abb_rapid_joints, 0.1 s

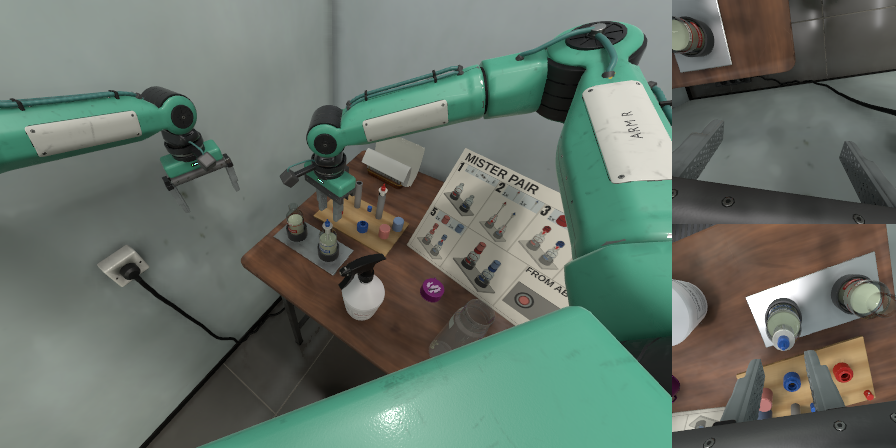R joints 104 35 -115 104 97 -71 -51, 568 -155 180, 0 0 -100, 89 45 0, 38. L joints 101 22 -111 78 105 -75 69, 678 104 205, -2 -3 -100, -29 96 -2, 110. Torso joints 630. Base. Head -18 49. Camera 130 -24 667, 62 -20 -76, -31 -95 0
T_ROB_R: MoveAbsJ [103.5,35.1,-115.2,104.3,96.5,-70.7,-50.9], vmax, fine, tool0;
T_ROB_R: g_MoveTo 38.4;
T_ROB_L: MoveAbsJ [100.9,22.0,-111.4,78.2,105.4,-74.7,68.9], vmax, fine, tool0;
T_ROB_L: g_MoveTo 109.9;
Set_torso [630.2];
Set_base [0.0,0.0,0.0];
Set_head [-18.3,49.4];

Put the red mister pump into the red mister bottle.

T_ROB_R: MoveAbsJ [104.3,38.4,-116.2,102.4,97.4,-71.0,-56.4], vmax, fine, tool0;
T_ROB_R: g_MoveTo 41.9;
T_ROB_L: MoveAbsJ [100.8,22.0,-111.4,78.2,105.3,-74.6,68.9], vmax, fine, tool0;
